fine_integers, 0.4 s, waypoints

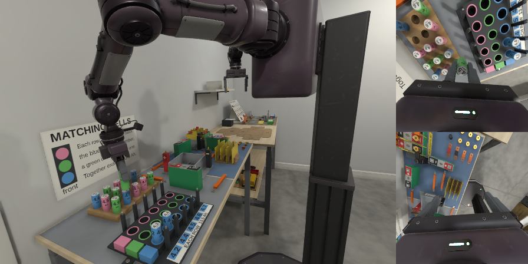R 381 -319 404, 0 0 -100, -82 -57 0, 110. L 438 427 152, -3 -10 -99, -95 30 0, 25. Base. Camera -94 710 407, 59 -78 -22, -80 -59 -5
38060,-31911,40414,27845,-14483,-56,11000,43785,42697,15182,18128,-24633,970,2485,0,0,0

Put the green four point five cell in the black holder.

38038,-31895,40423,27838,-14477,-54,11000,30389,46826,14302,12379,-27867,616,0,4,-11,2
